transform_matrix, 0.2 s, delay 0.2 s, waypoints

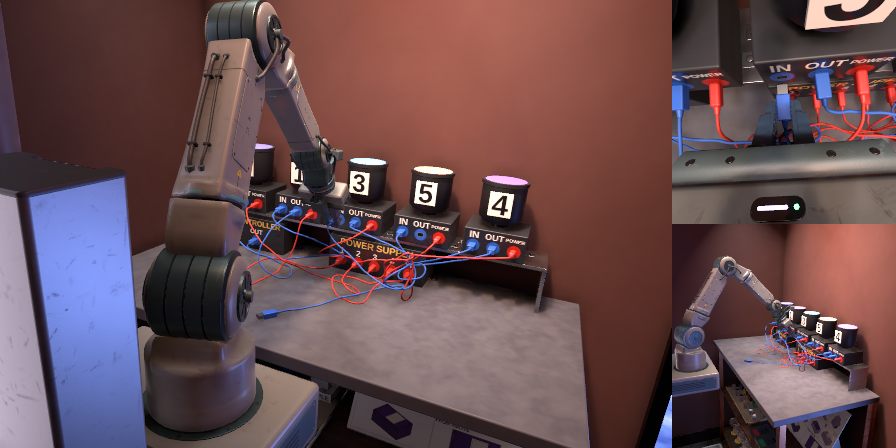R 664 83 148, 57 -1 -82, -1 -100 0, 15. Base. Camera -385 -375 502, 88 37 -30, 41 -91 6
matrix: 0.818 -0.010 0.575 0.664 -0.006 -1.000 -0.008 0.083 0.575 0.003 -0.818 0.148; gripper: 0.015
base: 0.000 0.000 0.000

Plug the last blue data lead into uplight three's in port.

matrix: 0.818 -0.006 0.575 0.682 -0.004 -1.000 -0.005 0.083 0.575 0.002 -0.818 0.148; gripper: 0.000
